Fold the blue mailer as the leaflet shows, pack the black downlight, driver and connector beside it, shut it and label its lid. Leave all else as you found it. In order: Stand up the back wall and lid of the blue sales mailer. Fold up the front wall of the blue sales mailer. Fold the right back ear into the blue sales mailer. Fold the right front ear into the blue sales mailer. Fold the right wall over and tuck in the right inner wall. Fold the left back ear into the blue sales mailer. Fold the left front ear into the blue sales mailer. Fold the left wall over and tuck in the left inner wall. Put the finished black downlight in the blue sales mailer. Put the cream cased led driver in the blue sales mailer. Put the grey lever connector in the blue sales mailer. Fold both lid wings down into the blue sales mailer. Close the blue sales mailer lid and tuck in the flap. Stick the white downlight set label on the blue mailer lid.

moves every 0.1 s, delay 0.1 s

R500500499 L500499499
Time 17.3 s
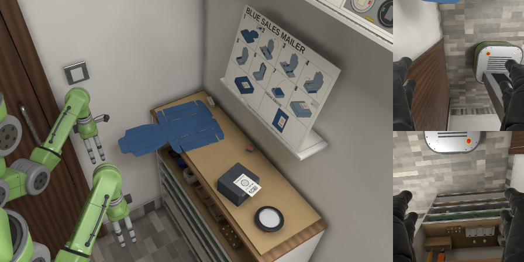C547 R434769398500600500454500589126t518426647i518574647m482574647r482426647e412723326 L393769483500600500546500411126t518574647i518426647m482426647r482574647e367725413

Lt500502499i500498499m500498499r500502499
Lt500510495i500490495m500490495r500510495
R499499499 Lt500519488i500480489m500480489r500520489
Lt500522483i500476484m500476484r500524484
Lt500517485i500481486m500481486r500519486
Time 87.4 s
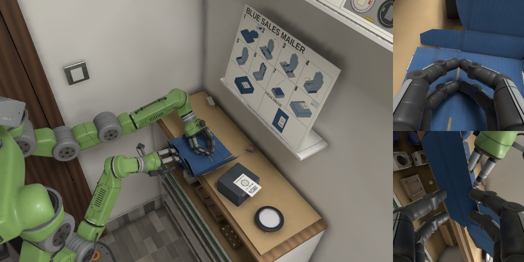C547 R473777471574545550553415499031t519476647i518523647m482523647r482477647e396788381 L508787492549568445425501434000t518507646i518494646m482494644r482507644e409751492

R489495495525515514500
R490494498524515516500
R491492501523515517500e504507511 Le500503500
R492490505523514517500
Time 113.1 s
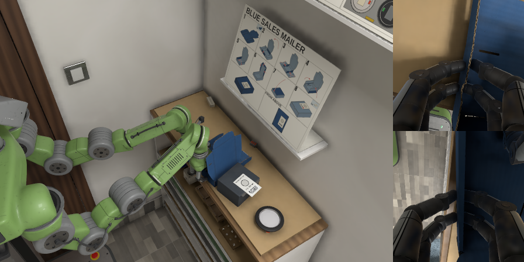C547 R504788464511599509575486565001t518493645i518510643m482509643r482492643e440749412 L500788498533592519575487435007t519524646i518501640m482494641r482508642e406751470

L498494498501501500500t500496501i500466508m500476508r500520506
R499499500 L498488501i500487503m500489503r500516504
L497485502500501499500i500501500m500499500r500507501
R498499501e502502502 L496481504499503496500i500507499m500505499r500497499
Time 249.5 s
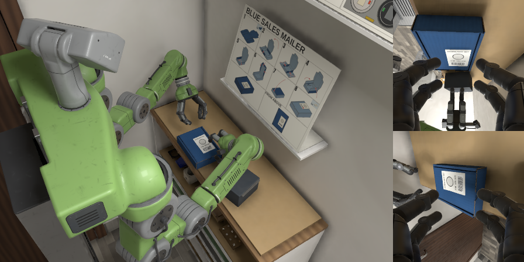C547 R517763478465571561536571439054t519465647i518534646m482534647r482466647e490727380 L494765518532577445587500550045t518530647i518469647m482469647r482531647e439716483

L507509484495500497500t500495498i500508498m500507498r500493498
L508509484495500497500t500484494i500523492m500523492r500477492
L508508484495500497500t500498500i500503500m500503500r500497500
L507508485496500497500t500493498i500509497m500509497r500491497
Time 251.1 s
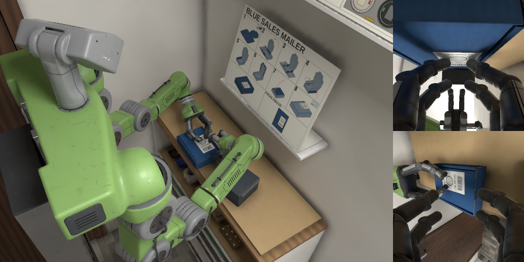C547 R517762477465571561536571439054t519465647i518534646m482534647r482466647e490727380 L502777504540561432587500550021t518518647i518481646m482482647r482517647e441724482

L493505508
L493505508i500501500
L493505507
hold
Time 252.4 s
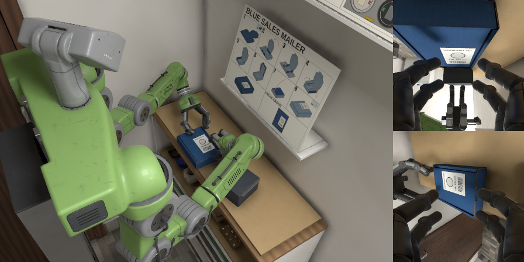C547 R517763478465571561536570439054t519465647i518534646m482534647r482466647e490727380 L498770512537568437586500550057t519537647i518464647m482467647r482533647e440720483

L483475528515501509500
L489484520510501506500
L496494508
L499499500501500501500
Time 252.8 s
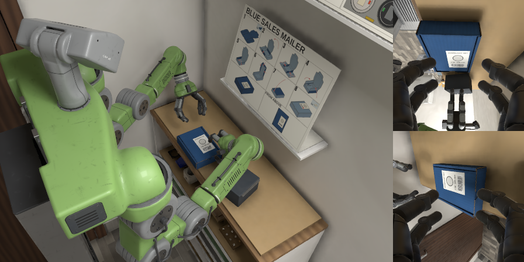C547 R517763478465571561536571439054t519465647i518534646m482534647r482466647e490727380 L492762522530580449587500550064t519540647i518460647m482460647r482539647e439713484

hold
hold
R499499498
hold
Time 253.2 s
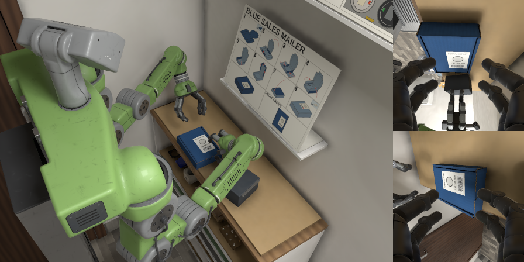C547 R517763478465571561536571439054t519465647i518534646m482534647r482466647e490727380 L492762522529581449587500550064t519540647i518460647m482460647r482540647e439713484

hold
L500499498
hold
hold
L499499498
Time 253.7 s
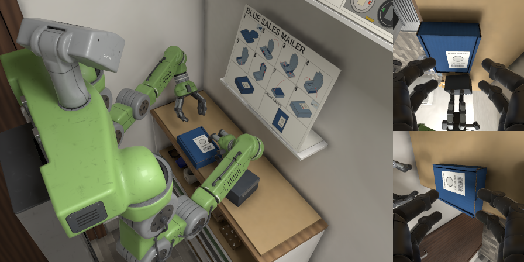C547 R517763478465571561536571439054t519465647i518534646m482534647r482466647e490727380 L492762522529581449587500550064t519540647i518460647m482460647r482540647e439713484

hold
hold
hold
hold
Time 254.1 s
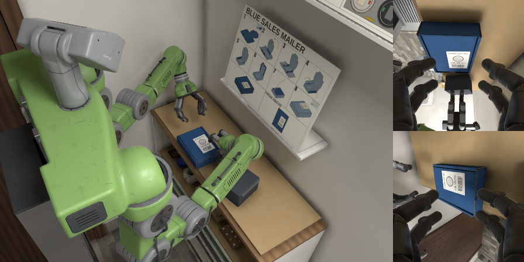C547 R517763478465571561536571439054t519465647i518534646m482534647r482466647e490727380 L492762522529581449587500550064t519540647i518460647m482460647r482540647e439713484

hold
hold
hold
hold
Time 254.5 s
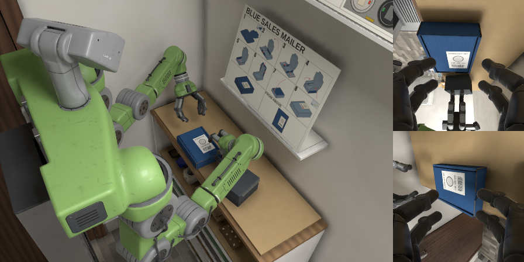C547 R517763478465571561536571439054t519465647i518534646m482534647r482466647e490727380 L492762522529581449587500550064t519540647i518460647m482460647r482540647e439713484

done
